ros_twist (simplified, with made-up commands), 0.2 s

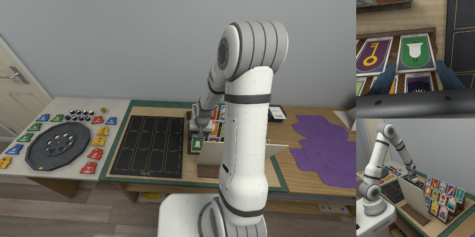R 469 36 137, 6 0 -100, 7 100 0, 70. Base. Head 0 48. Camera 3 150 803, 67 0 -74, 0 -100 0

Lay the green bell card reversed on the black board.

twist: {linear: {x: -0.001, y: 0.009, z: 0.034}, angular: {x: 0.00, y: 0.03, z: 0.07}}
gripper: {position: 0.069}
cmd_vel: {linear: {x: 0.000, y: 0.000}, angular: {z: 0.00}}
head: {pan: 0.00, tilt: 0.00}
